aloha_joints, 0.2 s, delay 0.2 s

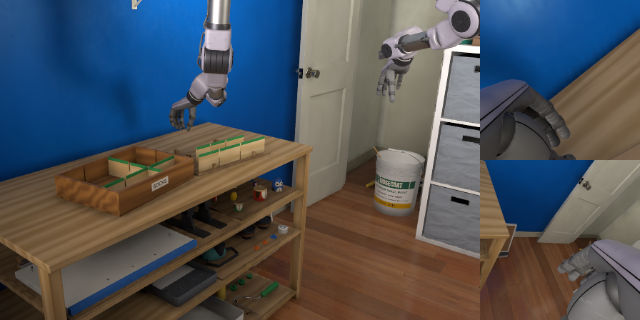R joints -55 30 133 -1 -41 31, 220 -340 1048, 0 0 -100, 100 0 0, 96, tips 15 -12 123, 26 105 124, 5 106 125, -16 106 122, -40 102 103. L joints 0 3 62 -44 -42 78, 437 375 867, 5 6 -100, -66 -75 -8, 18, tips 15 -30 124, 22 -64 126, 5 -63 125, -12 -63 121, -32 -65 110. Torso joints 786. Base. Camera -1400 210 1377, 94 -3 -33, -2 -100 2
[-0.002, 0.055, 1.082, -0.765, -0.725, 1.358, 0.19, 0.015, -0.030, 0.124, 0.022, -0.064, 0.126, 0.005, -0.063, 0.125, -0.012, -0.063, 0.121, -0.032, -0.065, 0.110, -0.954, 0.521, 2.318, -0.022, -0.723, 0.537, 1.00, 0.015, -0.012, 0.123, 0.026, 0.105, 0.124, 0.005, 0.106, 0.125, -0.016, 0.106, 0.122, -0.040, 0.102, 0.103, 0.786, 0.000, 0.000, 0.000]

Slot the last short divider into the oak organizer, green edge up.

[-0.009, 0.053, 1.087, -0.767, -0.724, 1.357, 0.19, 0.015, -0.030, 0.124, 0.022, -0.064, 0.125, 0.005, -0.063, 0.125, -0.013, -0.063, 0.121, -0.032, -0.064, 0.109, -0.964, 0.529, 2.318, -0.028, -0.716, 0.549, 1.00, 0.015, -0.012, 0.123, 0.026, 0.105, 0.124, 0.005, 0.106, 0.125, -0.016, 0.106, 0.122, -0.040, 0.102, 0.103, 0.786, -0.010, -0.001, -0.018]
